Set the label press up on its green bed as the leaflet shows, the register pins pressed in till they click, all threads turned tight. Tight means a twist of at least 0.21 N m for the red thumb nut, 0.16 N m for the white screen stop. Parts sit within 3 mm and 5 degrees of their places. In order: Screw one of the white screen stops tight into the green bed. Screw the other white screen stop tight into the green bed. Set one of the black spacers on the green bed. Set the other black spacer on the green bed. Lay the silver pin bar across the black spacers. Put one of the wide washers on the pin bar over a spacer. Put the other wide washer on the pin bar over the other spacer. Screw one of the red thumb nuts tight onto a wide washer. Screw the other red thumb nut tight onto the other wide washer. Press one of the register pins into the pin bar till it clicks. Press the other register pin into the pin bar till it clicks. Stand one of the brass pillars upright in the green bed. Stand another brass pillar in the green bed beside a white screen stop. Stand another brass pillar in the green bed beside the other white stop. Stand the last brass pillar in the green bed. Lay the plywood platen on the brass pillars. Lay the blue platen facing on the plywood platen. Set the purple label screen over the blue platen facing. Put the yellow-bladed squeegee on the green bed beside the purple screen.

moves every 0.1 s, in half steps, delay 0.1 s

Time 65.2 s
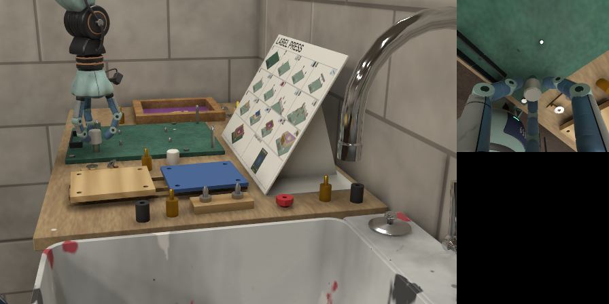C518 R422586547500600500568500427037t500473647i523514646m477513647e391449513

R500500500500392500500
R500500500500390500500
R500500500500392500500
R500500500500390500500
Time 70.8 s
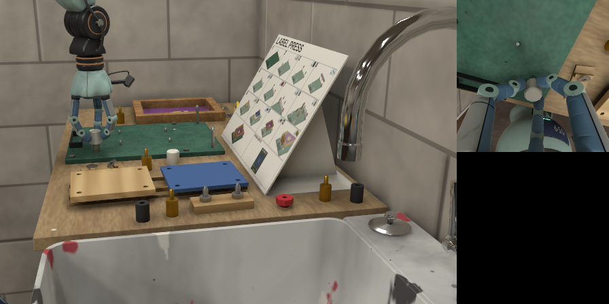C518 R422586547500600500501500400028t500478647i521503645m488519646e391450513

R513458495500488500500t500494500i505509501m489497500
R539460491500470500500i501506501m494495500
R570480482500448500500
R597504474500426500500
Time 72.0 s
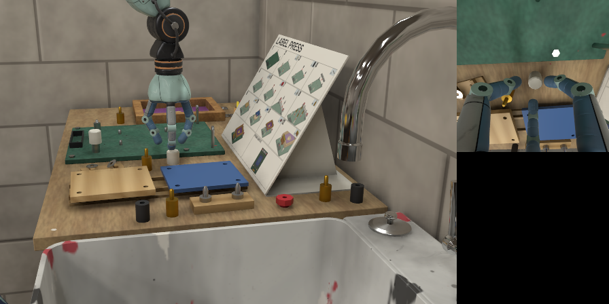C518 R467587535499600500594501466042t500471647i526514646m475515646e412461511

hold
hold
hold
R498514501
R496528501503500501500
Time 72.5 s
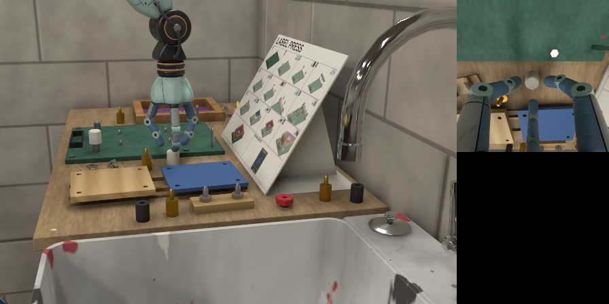C518 R468588535500600500595500468042t500471647i526514646m475515646e413462512

R496534501
R500530500500500500500
R500518500
hold
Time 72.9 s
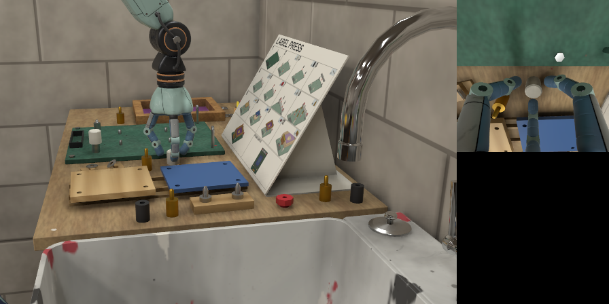C518 R467594536499600500595501468042t500471647i526514646m475515646e417465513

hold
hold
Rt500505500i496498500m503497500
hold
Rt500505500i496498500m503498500
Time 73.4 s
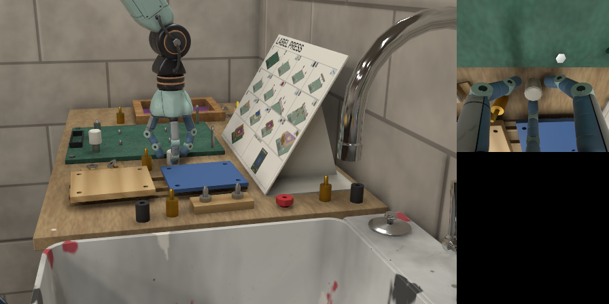C518 R467594536500600500595501468039t500473647i524513646m476514646e416465513

Rt500505500i496498500m504498500
Rt500505500i496498500m504498500
Rt500505500i496498500
Rt500505500i496498500m504498500
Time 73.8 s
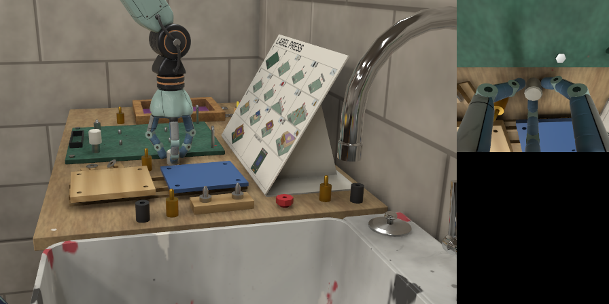C518 R467594536500600500595501468030t500479647i520511646m479512646e416465513

Rt500505500i496498500m504498500
Rt500499500i501500500m501499500
Rt500505497i494496497m506497497
Rt500510495i487492493m512493494
Ri487493494m511494495
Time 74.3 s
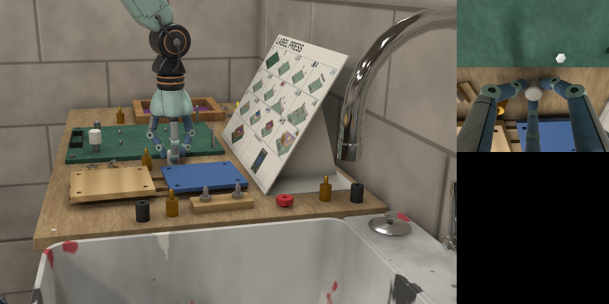C518 R467594536500600500595501468024t500481646i518510647m482510646e416465513

R499490503500496500500m510494495
R496472506500490500500
R484464516500470500500
R469468532500440500500
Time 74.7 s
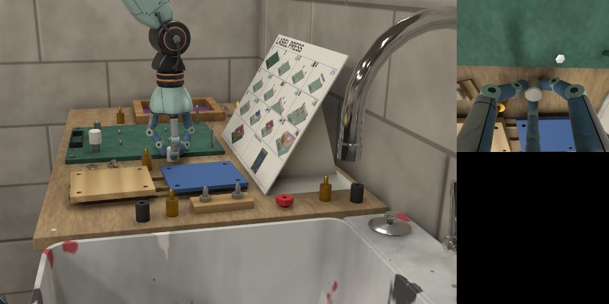C518 R467592536500600500596500472023t500482646i518510646m482510646e415464513

R456476545500416500500i488492494m511493494
R452484551500406500500t500510495i486491493m513492493
R453488553500402500500t500512495i485491492m514492493
R453490553501400502500t500512494i484491491m515492492
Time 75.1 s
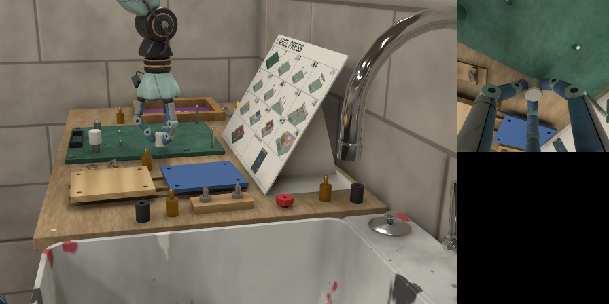C518 R457586546500600500593500537023t500482646i518510646m483510646e407459516

R450492551501400502500
R450492551501402502500
R450492551500402500500
R451492553500400500500
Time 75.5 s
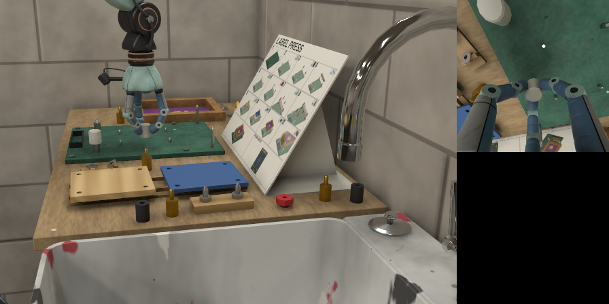C518 R446584557500600500543500591022t500483646i517510646m483510646e402457520

R453492553501402502500
R452492551501402502500
R452492551503402501500
R452492551502402499500
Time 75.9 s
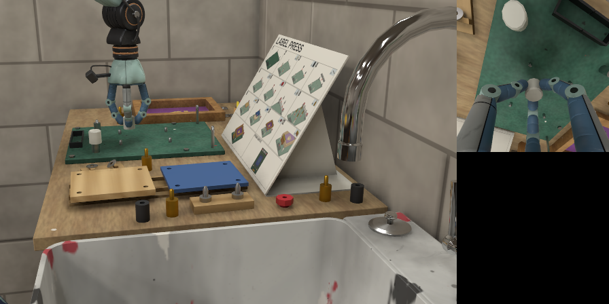C518 R435582569500600500468500595022t500483646i517510646m483510646e397456524

R453492553500402500500
R451492553500400500500
R451492553501402502500
R451492553501402502500
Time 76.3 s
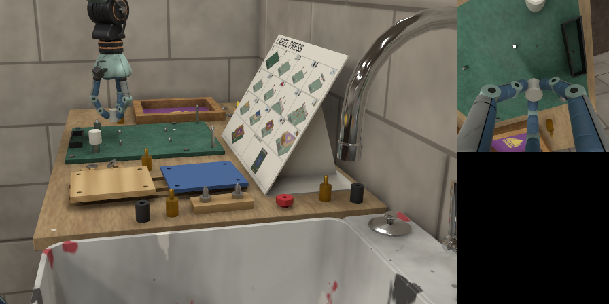C518 R425580580500600500412500548022t500483646i517510646m483510646e393455529

R454494550501404502500
R455498548502408499500
R465504538502428499500
R475512526501450502500
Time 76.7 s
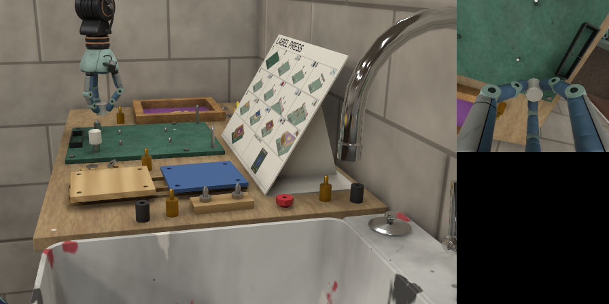C518 R415580591500600500402500480022t500483646i517510646m483510646e390456534

R488512513501474502500
R495506504500490500500t500510496i486492493m513493494
Rt500508497i489493495m510494495
hold
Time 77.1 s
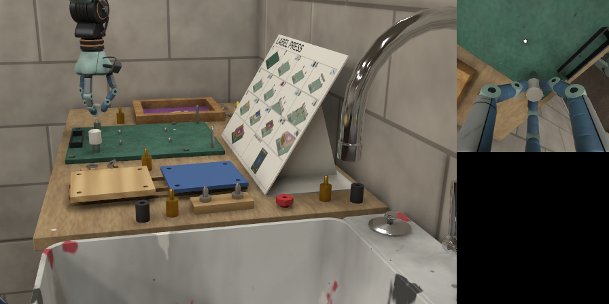C518 R412581593500600500407500463022t500483646i517510646m483510646e390457536

hold
R502506499
R502512499
R502512499
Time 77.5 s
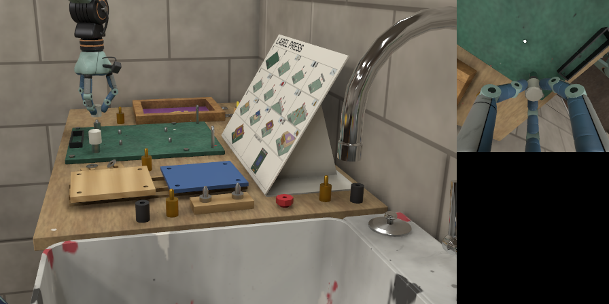C518 R412582593500600500407500463023t500482646i518510646m483510646e390458536

R502508499
R500508500
R500508500
R500506500
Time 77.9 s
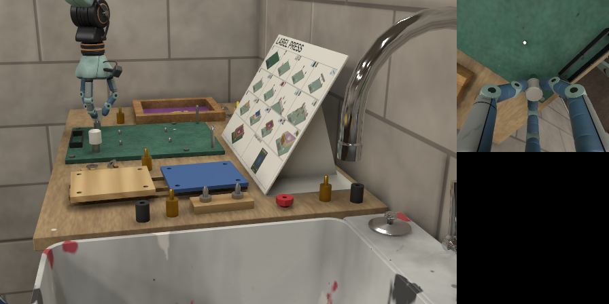C518 R412584593500600500407500463023t500482646i518510646m482510646e391459538

hold
Rt500509496i487492493m513493494
Rt500510495i485491492m514492493
R500502500500508500500t500512494i484491491m516491491
R500502500500548500500m516491492
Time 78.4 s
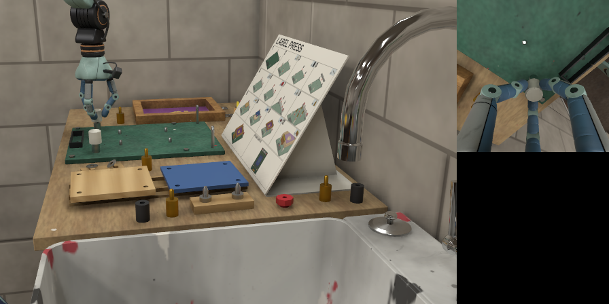C518 R412585593500600500407500464022t500483646i517510646m482510646e391459538

R499500498500592500500t500507497i489493495m511494495
R499500498500612500500t500508497i488493495m511493495
R499500498500614500500t500509496i486492493m513492494
R499500498500618500500t500511495i484492492m514491493
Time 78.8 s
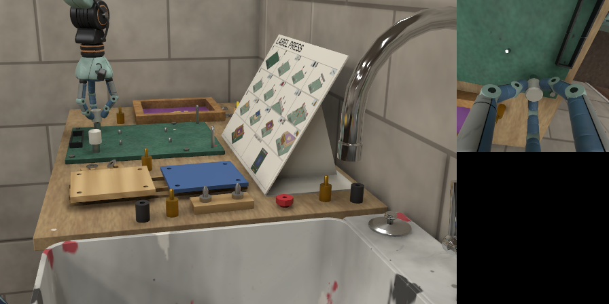C518 R412585593500600500405500530023t500482646i518510646m483510646e391459538

R500502500500618500500t500512494i483492491m515491492
R498500501500616500500
R498500501500616500500
R498500501500616500500
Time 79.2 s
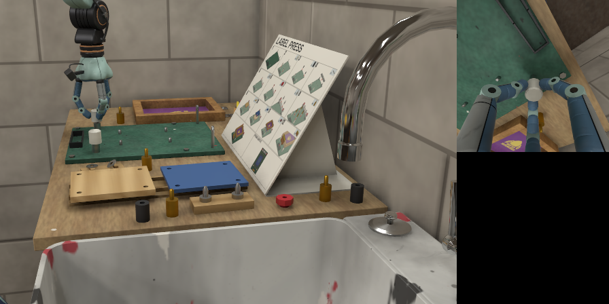C518 R412585593500600500452500588022t500483646i517510646m483510646e391459538

R498500501500616500500
R499500503500616500500
R499500503500616500500
R499500503502618499500
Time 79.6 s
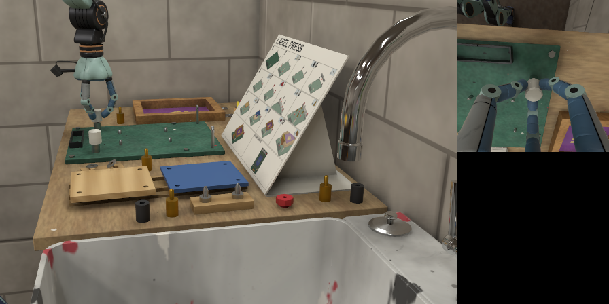C518 R412585593500600500547500588022t500482646i517510646m483510646e391459538

R501500502502616499500
R501500502500616500500
R501500502500616500500
R501500502500616500500
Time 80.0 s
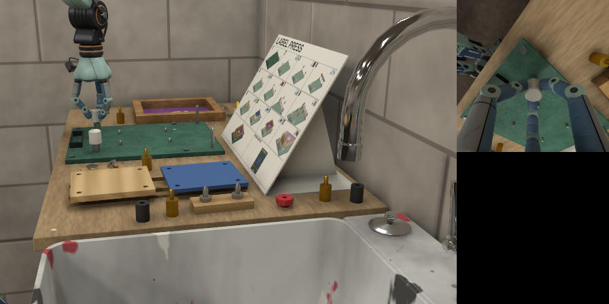C518 R411585593500600500598500521022t500482646i517510646m483510646e391459538

R501500502500616500500
R503500503500614500500
R503500501500614500500
R503500501500616500500
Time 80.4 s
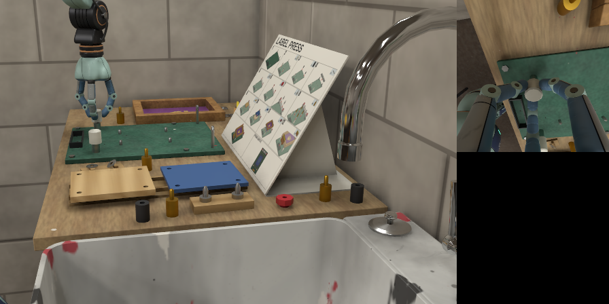C518 R412585593499600500579500438022t500482646i517510646m482510646e391459538

R503500501500616500500
R503500501499618498500
R503500501499606498500
R502500499500566500500
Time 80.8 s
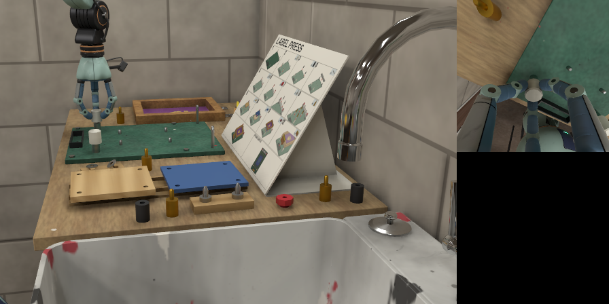C518 R412585594500600500503500400022t500483646i517510646m482510646e391459538

hold
R500500500500504500500t500511495m516492492
hold
Rt500509496i487492493m514493493
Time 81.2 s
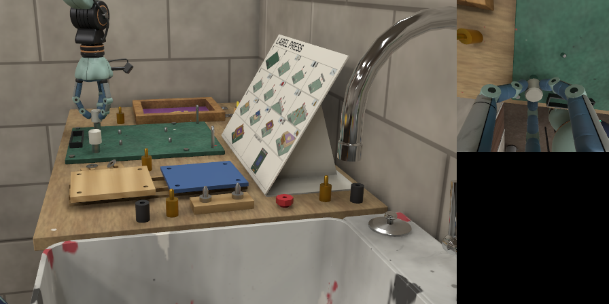C518 R412585593500600500483500401023t500482646i517510646m482510646e391459538

Rt500506498i492495496m509496496
R502500499500500500500t500502499i497498499m503499499
R502500499500502500500t500499500i501501500m499500500
R500500500500500500500t500497500i502502500m498501500
R500502500500490500500t500495500i504503500m496502500
R500502500500448500500t500493500i505503500m495503500
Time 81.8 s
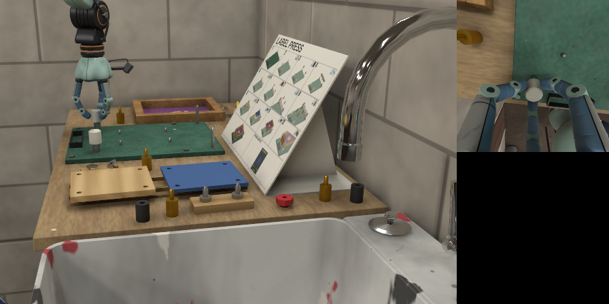C518 R412585593500600500486500401028t500479646i519512646m480511646e391459538

R500500500500406500500i503502500
R500500500500384500500m499501500
R500500500500380500500
R500500500500380500500
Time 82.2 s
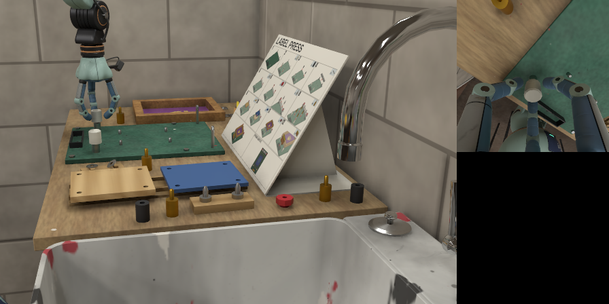C518 R412585593500600500560500420037t500474646i522514646m477513646e391459538

R500500500500380500500
R500500500500380500500
R500500500500380500500
R500500500500382500500
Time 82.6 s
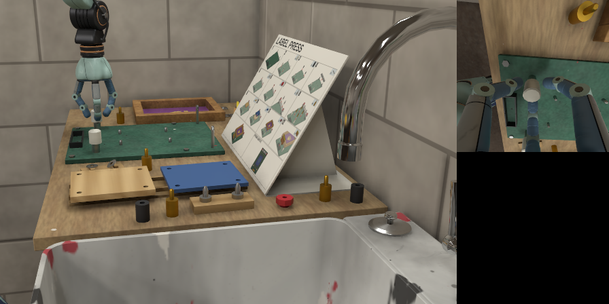C518 R412585593500600500600500498037t500474646i522514646m477513646e391459538

R500500500501382502500
R500500500501380502500
R500500500500380500500
R499500498499382498500
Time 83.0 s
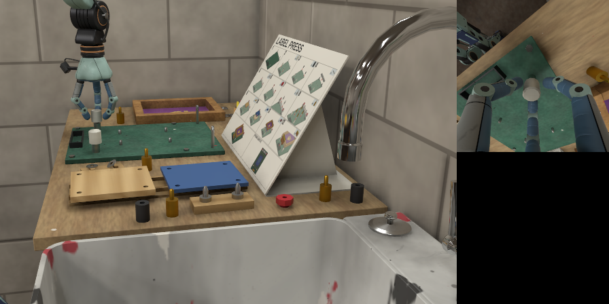C518 R412585593500600500563500577037t500474646i522514646m477513646e391459538

R499500498500384500500
R500500500500384500500
R501500502500382500500
R500500500500380500500
